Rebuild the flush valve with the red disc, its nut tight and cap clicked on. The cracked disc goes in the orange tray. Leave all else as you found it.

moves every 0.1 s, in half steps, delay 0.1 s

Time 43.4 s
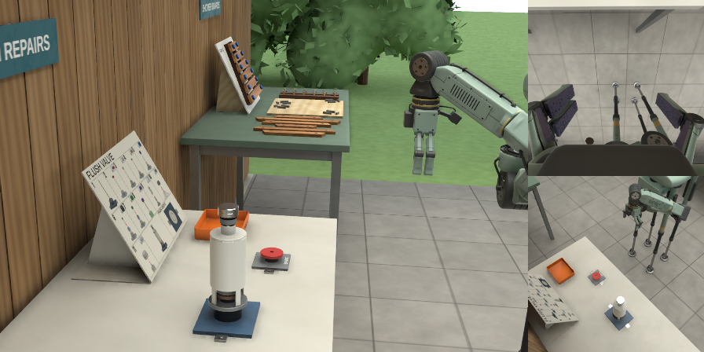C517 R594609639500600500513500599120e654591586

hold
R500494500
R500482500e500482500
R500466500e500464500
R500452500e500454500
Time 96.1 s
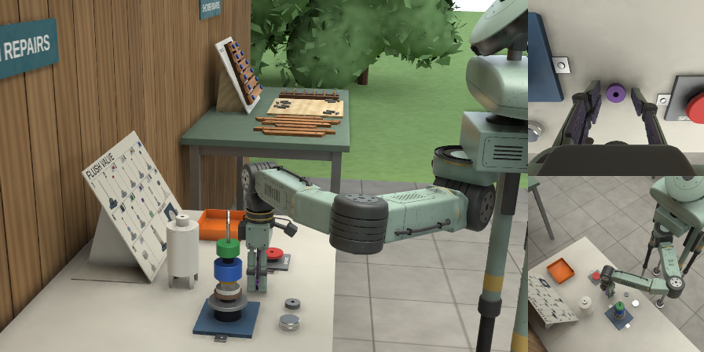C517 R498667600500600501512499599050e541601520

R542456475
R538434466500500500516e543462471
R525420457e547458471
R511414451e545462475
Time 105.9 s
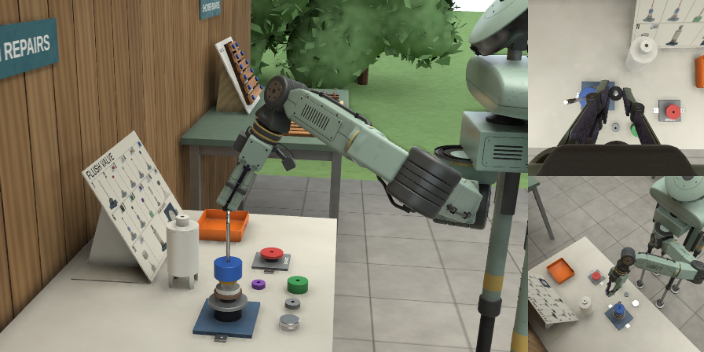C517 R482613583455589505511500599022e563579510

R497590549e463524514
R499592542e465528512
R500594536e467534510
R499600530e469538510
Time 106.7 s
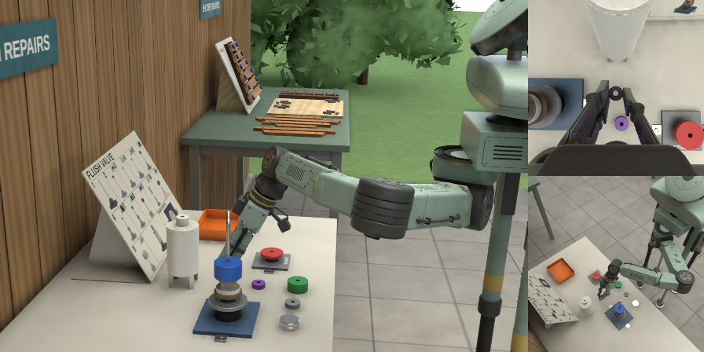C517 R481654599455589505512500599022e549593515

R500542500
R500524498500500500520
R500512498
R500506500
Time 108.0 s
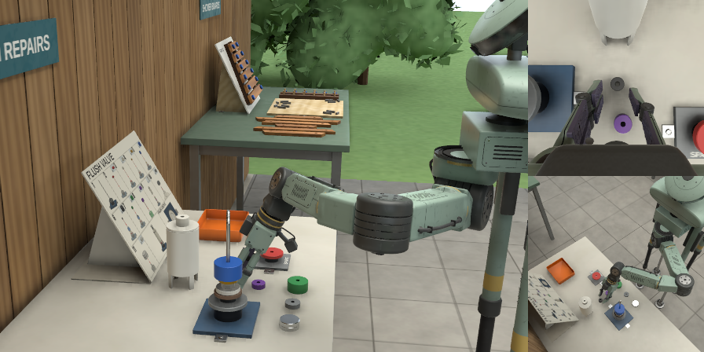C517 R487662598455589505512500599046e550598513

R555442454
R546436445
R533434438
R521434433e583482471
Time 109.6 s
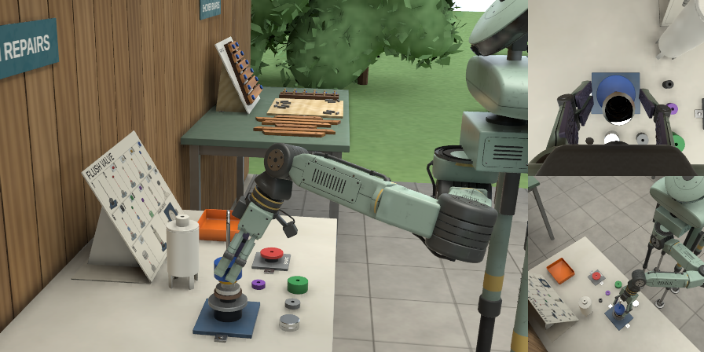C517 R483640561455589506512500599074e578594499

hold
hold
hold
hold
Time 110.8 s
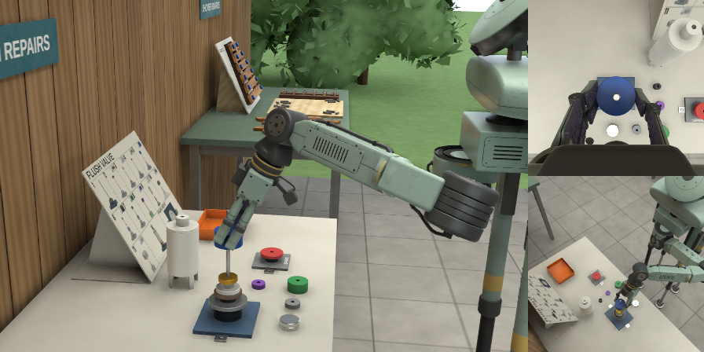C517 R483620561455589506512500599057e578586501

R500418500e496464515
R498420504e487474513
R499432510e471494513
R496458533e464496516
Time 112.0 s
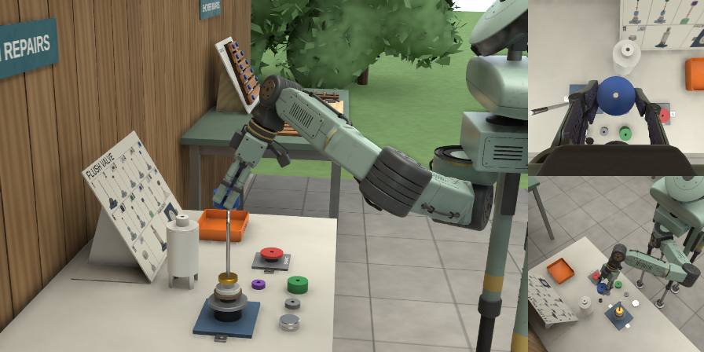C517 R480614595455589505512500599057e554581515

R494576573e452512538
R496578569
R495582567
R494584559
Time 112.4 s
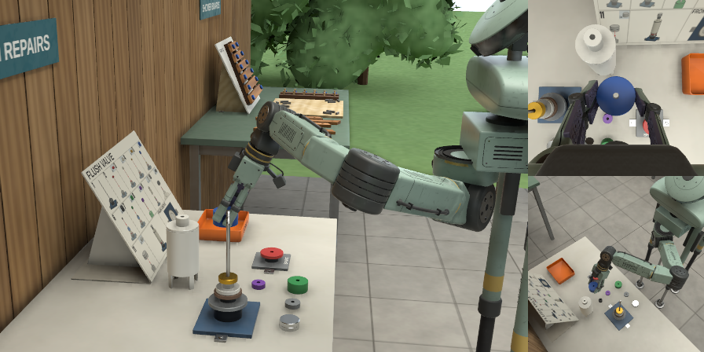C517 R479631611455589505512500599057e543583524

R496590553e458532537
R497594543e465532532
R498592532e471540525
R498580520e478540519
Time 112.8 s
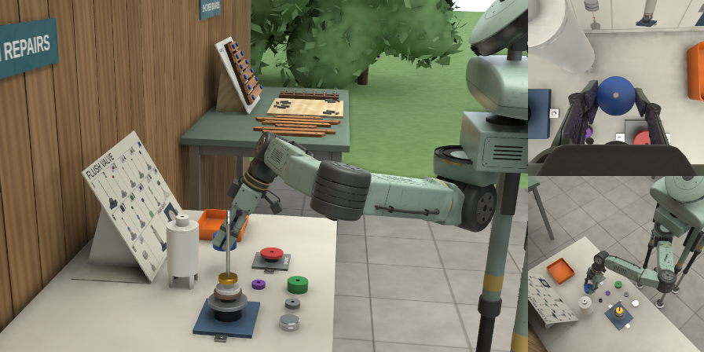C517 R478652622455589505512500599057e533590532

R499562510e487534508
R500542502e494520503
R502528500500500500519e496514502
R500514500e498508500
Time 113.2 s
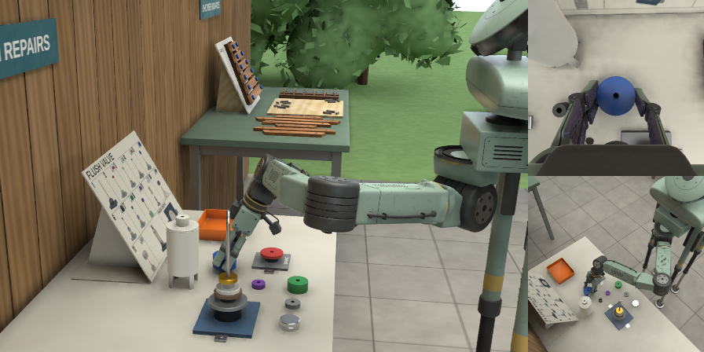C517 R477664624455589506512500599057e530597534

R500506500
hold
hold
hold
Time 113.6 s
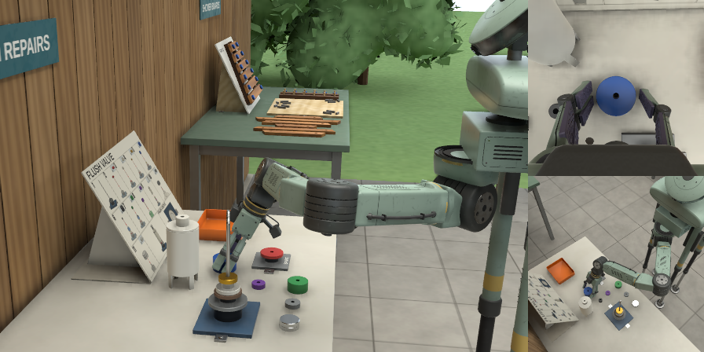C517 R477665624455589505512500599076e530598534

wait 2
R512482497
R525462491
R540444481
R549432470500500500482e536458466
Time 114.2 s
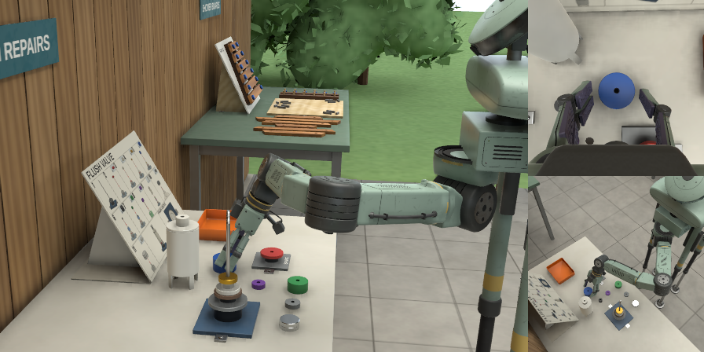C517 R480661623455589506512500599076e531596533

R551430456e549456454
R550436442e560466445
R546446426e573478433
R541456415e585490428
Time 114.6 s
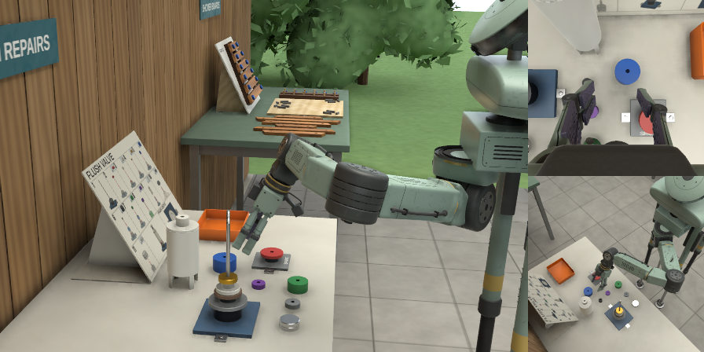C517 R491647614455589506512500599065e542588523

R532468406e591504430
R523478401e597514431
R515488400e596524439
R505496397e595530447
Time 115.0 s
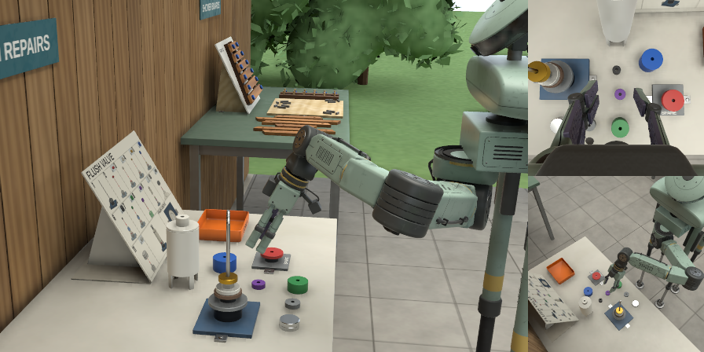C517 R498639594455589506512500599058e561588507

R492504396e586534458
R479510398e573534468
R462518412e544530481
R448524427
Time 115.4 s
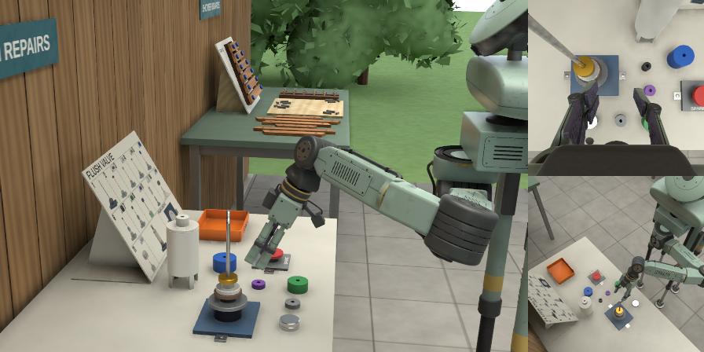C517 R497639572455589506512500599058e580596498

R449522457
R455516479
R467508496
R478506500498498502470
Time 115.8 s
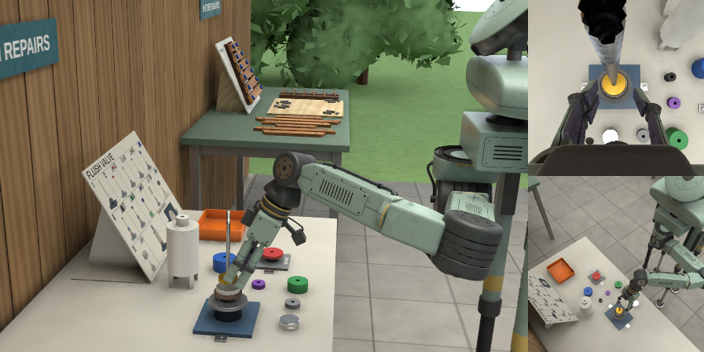C517 R487644561456589506512499599058e580601497

R488504501
hold
R500500500
hold
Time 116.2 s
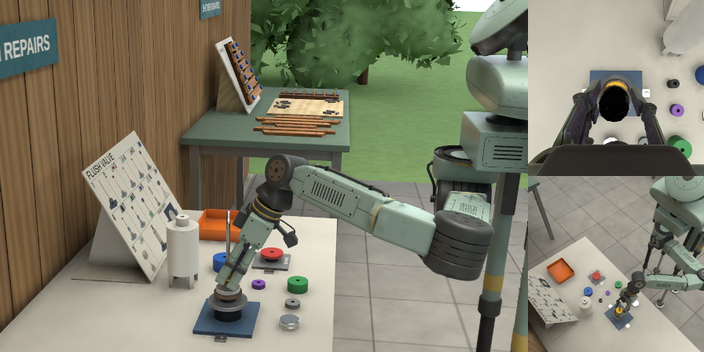C517 R483645561455589505511500599044e577601498

hold
hold
hold
R500478500
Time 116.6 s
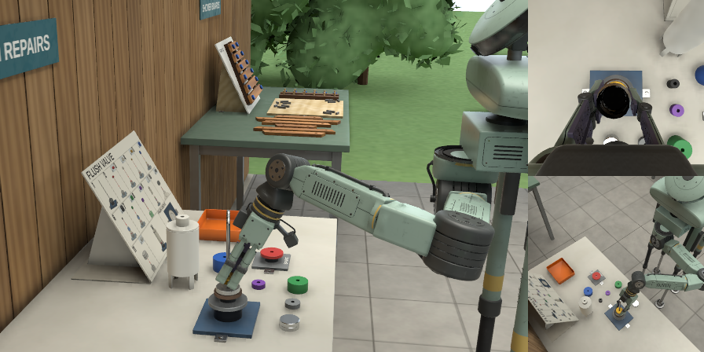C517 R484645561455589505511500599038e578601498

R500454500e500472504
R500430500e499462506
R500416500e499456508
R500412500e497456510
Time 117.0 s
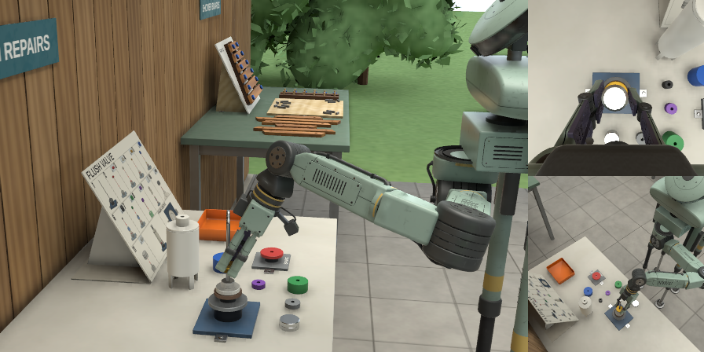C517 R484636561455589505511500599038e577597498

R500416500e495462511
R500414500e497462510
R500414500e494458515
R500420502500500500500e494460515
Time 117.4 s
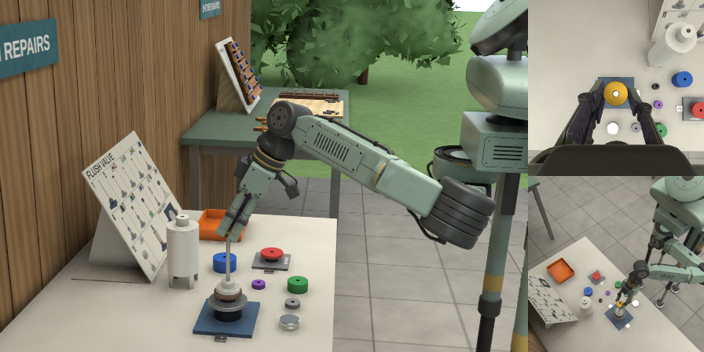C517 R484617561455589505512500599038e577587501

R503426508e494464515
R511456527e492472515
R520486552e489478513
R528520573e485486512
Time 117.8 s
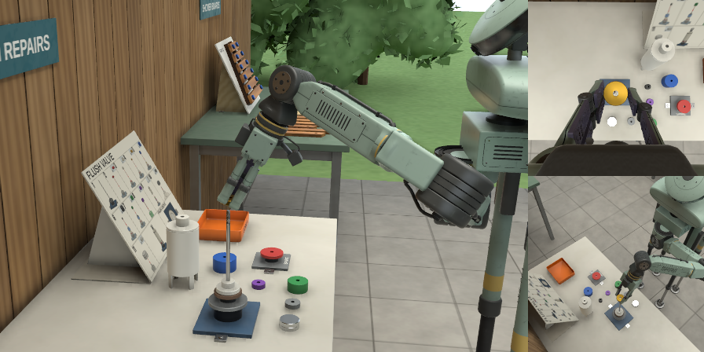C517 R485602564455589505511500599038e575580504

R533546581e481492510
R533564581e477498511
R530572573e473504511
R525582564e471510509
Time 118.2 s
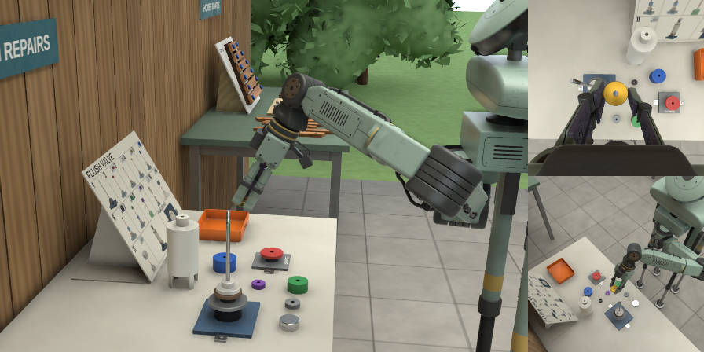C517 R492611581454589505511501599038e571577507

R525588558e467512510
R522594550e465518510
R519600542e463522512
R514602533e465526510
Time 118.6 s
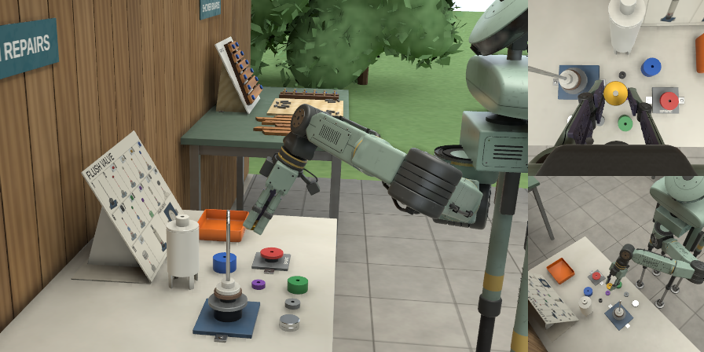C517 R497630594455589505511500599038e564580509

R511598525e465532510
R508594515e470538505
R505580508e476534505
R502558504e484526502
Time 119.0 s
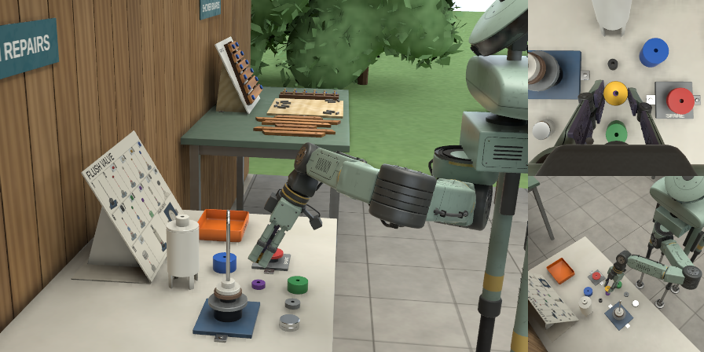C517 R499652599455589505512500599038e556586511

R500536500
R500518500
hold
hold
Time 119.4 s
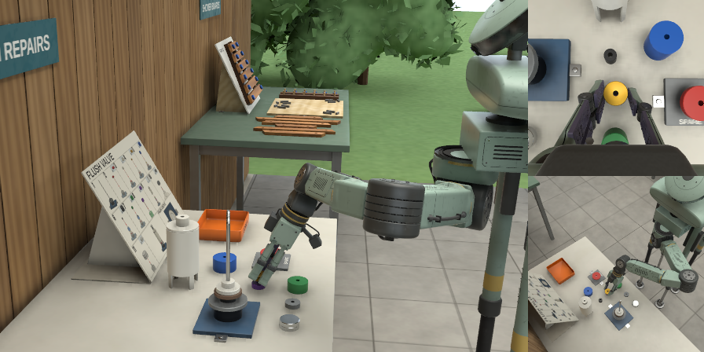C517 R499662600455589505512500599038e553591512

hold
hold
R500510500
R500518500500500500520
R500514500
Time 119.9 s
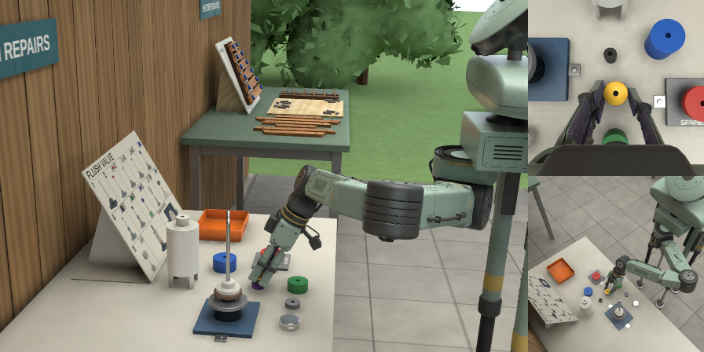C517 R499663600455589505512500599038e553591512

R502506500
hold
hold
hold
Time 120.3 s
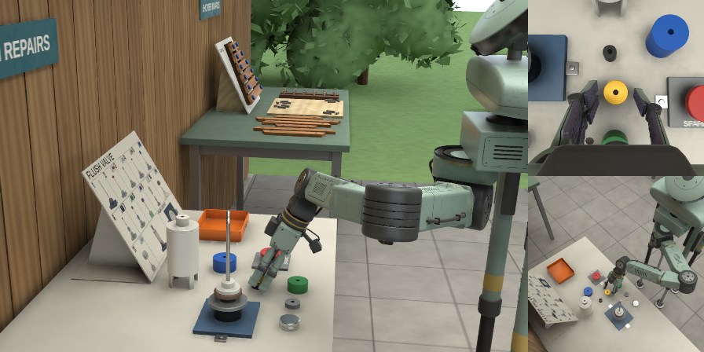C517 R500664600455589505512500599058e553593512

R501480492
R502460482500500500488
R506444459e555470474
R507438435e582470463
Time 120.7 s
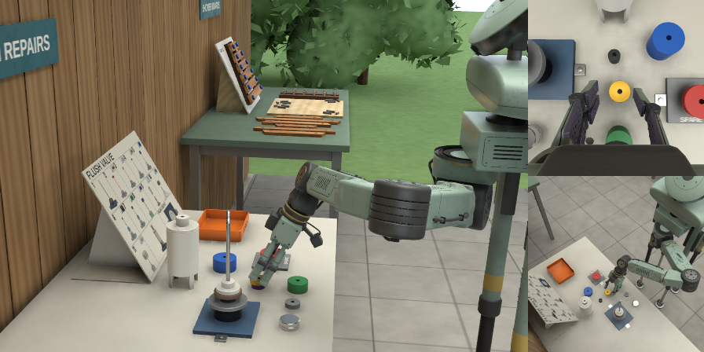C517 R500659597455589505512500599054e556591510

R505442417e600484455
R500454407e600498459
R489464403e593508466
R475474404e574514474
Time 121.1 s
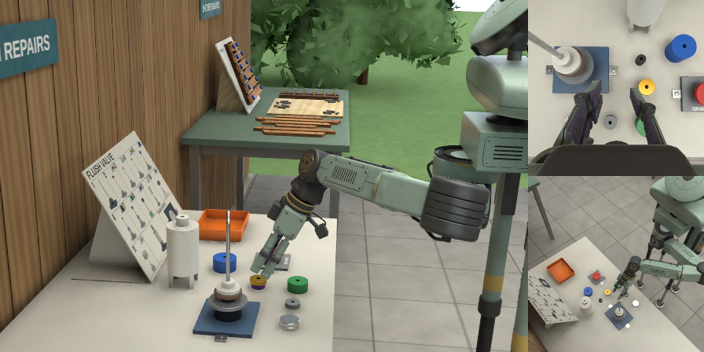C517 R500647579455589505512500599046e576587501

R457486418e537516486
R442496432e506514495
R443506460e482510502
R450510483
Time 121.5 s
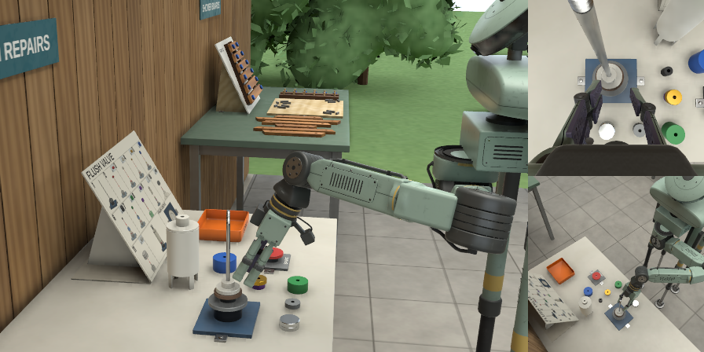C517 R490644562455589506512500599046e585590498

R464508498
R478506500500500500470
R488502501
hold
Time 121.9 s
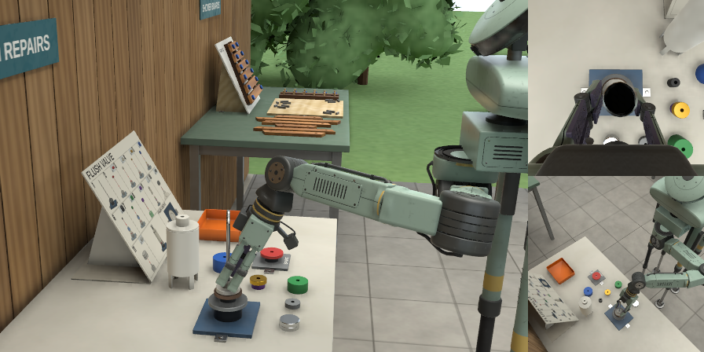C517 R483646561456589506512499599044e580592499

R500500502
hold
hold
hold
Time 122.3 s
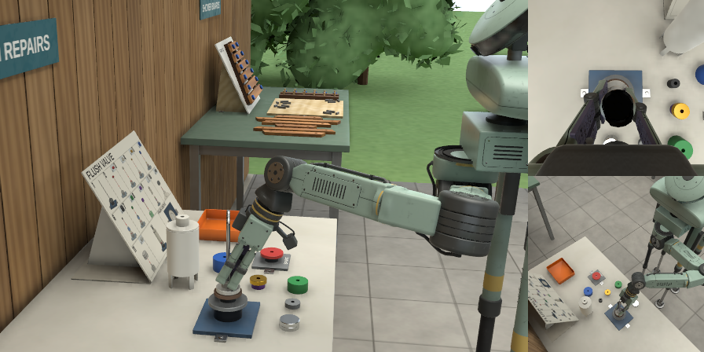C517 R483646561455589506512500599027e579592499

hold
R500480500
R500456500
R500434500e505466508
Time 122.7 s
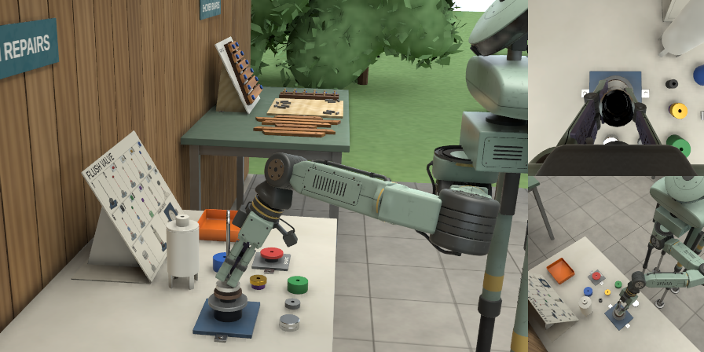C517 R483643561455589506512500599026e579592499

R500422500e505460509
R500418500e503464510
R500418500e501464512
R500420500
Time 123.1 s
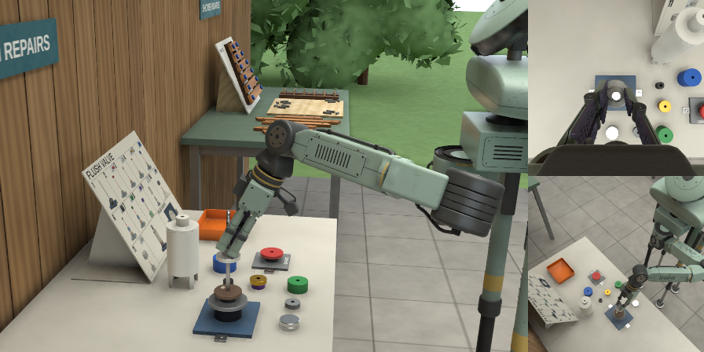C517 R483626561455589506512500599026e580584501

R500416500e489484509
R498416500e481494508
R498422500e483488510
R498432502e487478513
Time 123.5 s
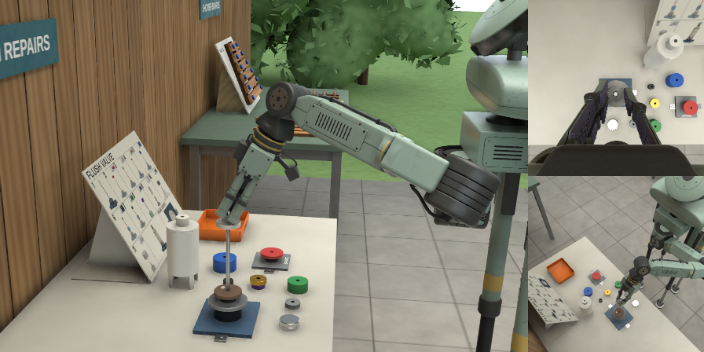C517 R483608561455589506512499599026e578580503

R497448510e477490513
R488466536e454502517
R477486561
R469502582e428498536
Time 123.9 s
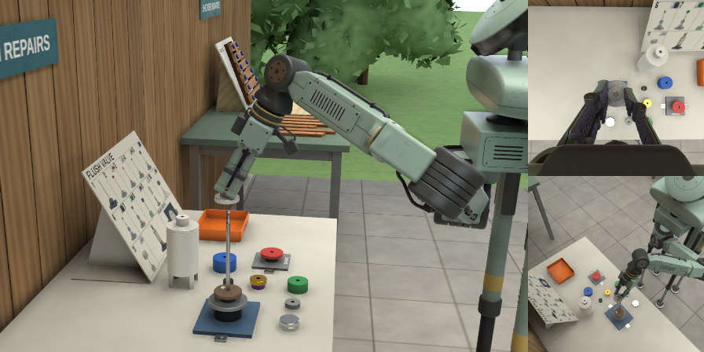C517 R482598566455589506512499599026e573578506

R466512596e416506544
R467522598e423502549
R468528594
R468534592500500502500e429512552
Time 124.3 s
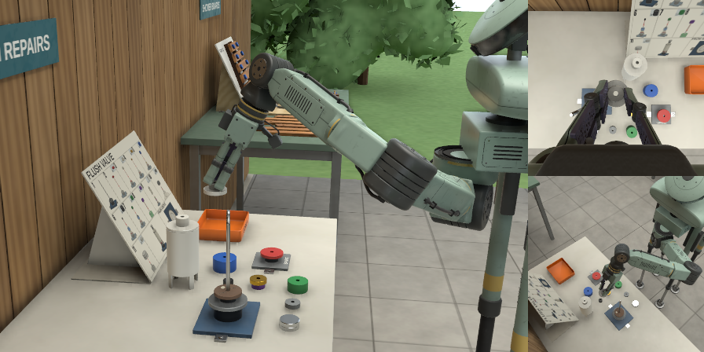C517 R474601587456589505512500599026e556577515

R468542590e425528553
R469552586
R473558582
R474566577
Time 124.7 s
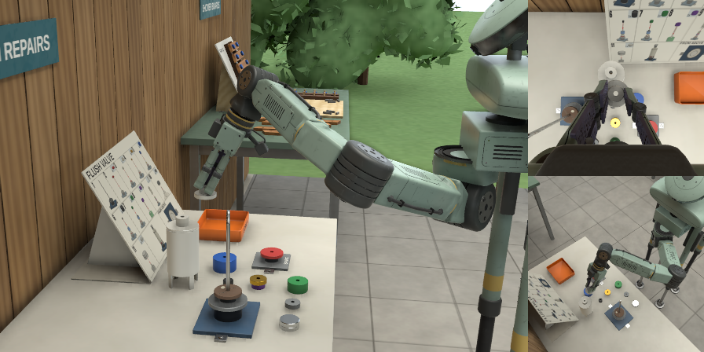C517 R468611606455589505512500599026e541581527

R476574571
R479580563e464530538
R482588554e470530534
R485594544e473540527
